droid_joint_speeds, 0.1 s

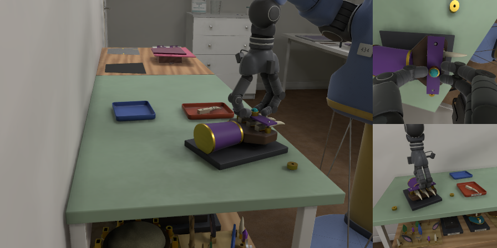R joints 122 15 -115 104 -68 26 -2, 716 34 910, 0 0 -100, -100 1 0, 25, tips 0 -26 159, 15 21 160, -15 22 160. Torso joints 513. Camera 1366 749 1225, -49 -80 -34, -86 51 3

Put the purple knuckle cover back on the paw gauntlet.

[-0.03, -0.01, 0.00, 0.01, 0.01, -0.03, 0.02, 0.93, 0.000, 0.000, 0.000, 0.000, 0.000, 0.000, 0.000, 0.000, 0.000, 0.000]
